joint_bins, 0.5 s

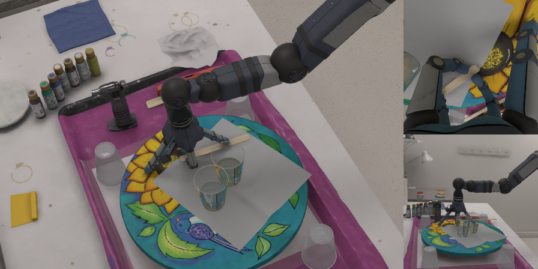R joints 36 38 59 0 -98 84, 409 -294 84, 0 0 -100, -50 -86 0, 13, tips 0 -16 133, 105 0 138, 0 13 133, -107 0 136. Torso joints 512. Base. Camera 1085 429 1472, -43 -42 -80, -62 78 -8

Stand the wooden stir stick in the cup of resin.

128 130 148 127 106 129 0 128 128 128 128 128 128 128 128 128 128 128 128 128 128 128 128
